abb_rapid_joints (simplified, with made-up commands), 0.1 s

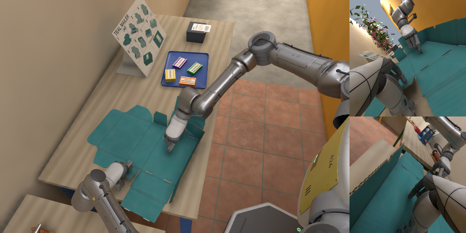R joints 68 45 -88 102 81 -31 -21, 609 -44 18, 12 1 -99, 4 100 1, 50, tips 11 4 134, 15 93 135, 7 47 78, -11 44 70. L joints 46 36 -33 66 103 -70 -71, 699 188 15, 3 -29 -96, -9 95 -30, 28, tips 15 -20 122, 17 -82 123, 7 -47 80, -11 -44 72. Torso joints 714. Base. Camera 283 445 957, 34 -52 -78, -86 -52 -3
T_ROB_R: MoveAbsJ [68.1,44.9,-88.2,101.6,80.7,-31.3,-21.0], v10, fine, tool0;
T_ROB_R: g_MoveTo 50.1;
T_ROB_R: Set_thumb [10.9,3.7,133.8];
T_ROB_R: Set_index [14.9,92.8,135.0];
T_ROB_R: Set_middle [6.8,47.2,78.4];
T_ROB_R: Set_ring [-10.8,43.6,70.3];
T_ROB_L: MoveAbsJ [45.5,36.5,-33.5,65.5,102.9,-70.2,-71.4], v10, fine, tool0;
T_ROB_L: g_MoveTo 27.9;
T_ROB_L: Set_thumb [14.8,-20.4,121.7];
T_ROB_L: Set_index [16.7,-82.0,123.3];
T_ROB_L: Set_middle [6.6,-47.1,80.4];
T_ROB_L: Set_ring [-10.8,-43.6,71.6];
Set_torso [713.6];
Set_base [0.0,0.0,0.0];

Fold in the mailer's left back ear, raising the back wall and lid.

T_ROB_R: MoveAbsJ [67.3,43.8,-88.9,99.7,81.5,-31.3,-22.5], v100, fine, tool0;
T_ROB_R: g_MoveTo 47.4;
T_ROB_R: Set_thumb [10.9,7.3,134.2];
T_ROB_R: Set_index [15.9,93.9,135.3];
T_ROB_R: Set_middle [6.9,47.2,78.2];
T_ROB_R: Set_ring [-10.8,43.6,69.9];
T_ROB_L: MoveAbsJ [46.3,35.9,-34.0,64.9,102.2,-70.0,-70.9], v40, fine, tool0;
T_ROB_L: Set_thumb [15.0,-21.1,121.9];
T_ROB_L: Set_index [16.7,-82.1,123.4];
T_ROB_L: Set_middle [6.6,-47.1,80.1];
T_ROB_L: Set_ring [-10.9,-43.6,71.2];
Set_torso [712.2];
